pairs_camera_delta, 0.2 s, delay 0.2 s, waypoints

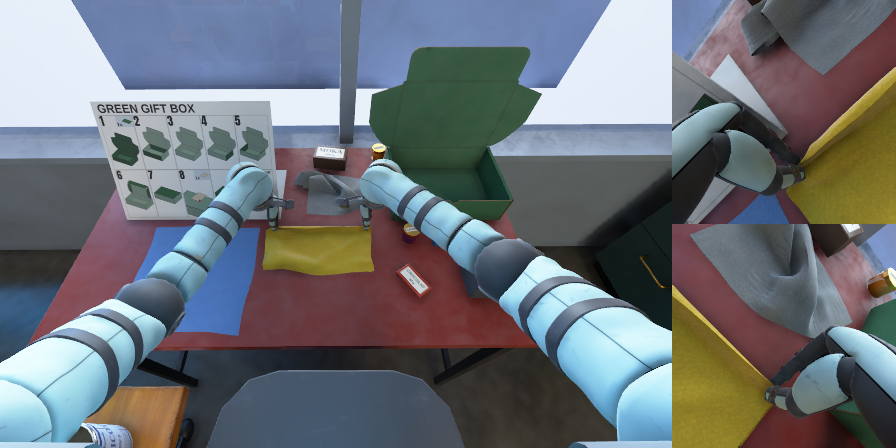R 79 3 789, 0 82 57, -1 -57 82, 0, tips 13 33 104, 14 46 104, 6 38 53. L -163 2 790, 1 81 59, 1 59 -81, 0, tips 13 -30 104, 15 -42 105, 5 -38 53. Base. Head 0 52. Camera 1465, 0 -58 -81

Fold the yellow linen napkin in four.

R: position x=+0 y=+0 z=+0 grip=+12 thumb thumb_x=+0 thumb_y=-11 thumb_z=+1 index index_x=-2 index_y=+11 index_z=+1 middle middle_x=-1 middle_y=-1 middle_z=+8 | L: position x=+0 y=+0 z=+0 rotation rx=+0.3 ry=+0.0 rz=+0.0 grip=+13 thumb thumb_x=+0 thumb_y=+8 thumb_z=+0 index index_x=-3 index_y=-15 index_z=+0 middle middle_x=+0 middle_y=+0 middle_z=+8 | base forward=+0 left=+0 turn_left=+0.0 | head pan=+0.2 tilt=+0.3
